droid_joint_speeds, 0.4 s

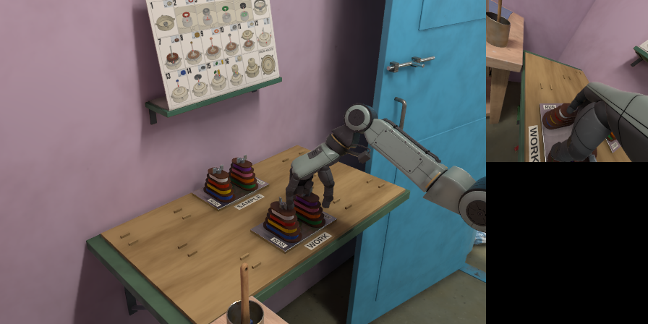R joints -19 9 105 26 -87 -42, 518 263 123, 1 0 -100, 40 92 0, 49, tips 19 9 149, 19 101 150, 8 53 89, -13 49 79. Torso joints 778. Base. Camera -330 842 777, 81 -37 -46, -43 -90 -2

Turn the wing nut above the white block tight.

[-0.09, 0.17, -0.23, -0.04, 0.09, 0.05, 0.57, 0.000, 0.000, 0.000, 0.002, 0.007, 0.000, 0.000, 0.000, 0.000, 0.000, 0.000, 0.000, 0.000, 0.000, 0.000, 0.000]
